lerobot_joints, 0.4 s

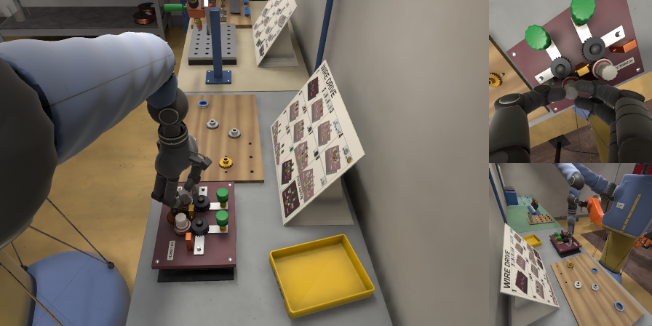R joints 122 39 -123 128 -66 13 -48, 599 -191 105, -1 1 -100, -74 -67 0, 13, tips 0 -19 158, 15 15 159, -15 17 160. Torso joints 608. Base. Camera 590 -725 730, 21 67 -71, 96 -29 1
{"j1.pos": 122.5, "j2.pos": 39.1, "j3.pos": -123.4, "j4.pos": 128.3, "j5.pos": -65.7, "j6.pos": 12.6, "j7.pos": -47.9, "grip.pos": 8, "thumb_x.pos": 0.0, "thumb_y.pos": -18.8, "thumb_z.pos": 158.5, "index_x.pos": 15.2, "index_y.pos": 15.4, "index_z.pos": 159.4, "middle_x.pos": -15.2, "middle_y.pos": 17.5, "middle_z.pos": 160.1, "t1.pos": 607.6, "forward.pos": 0.0, "left.pos": 0.0, "turn_left.pos": 0.0}

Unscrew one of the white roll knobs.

{"j1.pos": 123.4, "j2.pos": 38.5, "j3.pos": -124.8, "j4.pos": 128.5, "j5.pos": -64.4, "j6.pos": 12.7, "j7.pos": -91.5, "grip.pos": 0, "thumb_x.pos": 0.0, "thumb_y.pos": -9.0, "thumb_z.pos": 153.4, "index_x.pos": 15.2, "index_y.pos": 7.3, "index_z.pos": 155.5, "middle_x.pos": -15.2, "middle_y.pos": 8.3, "middle_z.pos": 155.2, "t1.pos": 607.2, "forward.pos": 0.0, "left.pos": 0.0, "turn_left.pos": 0.0}
